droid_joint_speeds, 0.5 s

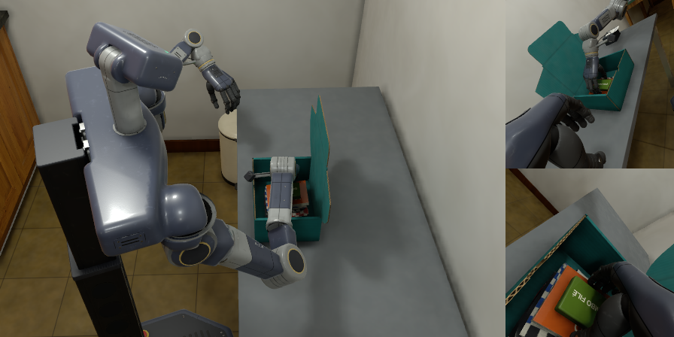R joints -4 48 -65 72 38 -57 -9, 475 160 856, 16 -6 -99, 33 94 0, 76, tips 15 1 125, 21 92 125, 4 92 126, -12 92 122, -27 90 109. L joints 88 63 -57 69 103 -107 -83, 373 468 1001, 8 -19 -98, -40 89 -21, 47, tips 15 -16 125, 21 -77 126, 4 -78 125, -13 -78 122, -28 -80 109. Torso joints 611. Base. Camera -22 -872 2044, 25 68 -69, 93 -36 0

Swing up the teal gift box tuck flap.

[0.00, 0.11, 0.07, 0.18, 0.04, -0.24, 0.07, 0.21, 0.000, 0.000, 0.000, 0.000, 0.000, 0.000, 0.000, 0.000, 0.000, 0.000, 0.000, 0.000, 0.000, 0.000, 0.000, 0.00, 0.00, 0.00, 0.00, 0.00, 0.00, 0.00, 0.52, 0.000, 0.000, 0.000, 0.000, 0.000, 0.000, 0.000, 0.000, 0.000, 0.000, 0.000, 0.000, 0.000, 0.000, 0.000, 0.000, 0.000, 0.000, 0.000]
